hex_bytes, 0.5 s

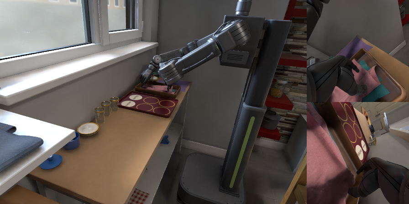R -48 472 1286, -38 91 13, -34 -1 -94, 26, tips 13 12 105, 13 66 105, 5 37 62, -9 34 56, -18 33 50. L 137 471 1223, 0 100 1, -34 1 -94, 24, tips 13 -14 104, 13 -64 105, 5 -37 62, -8 -34 55, -18 -33 50. Base. Camera 514, 2 43 90, 100 -5 0

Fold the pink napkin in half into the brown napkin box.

8468068BB7EB7F97EAA528027ED80080081080080080080E80F7FF7FE80080080080A81A8CB80C7FF7FFA6480181B7FF8007D8805800800800800800800800800800800800800
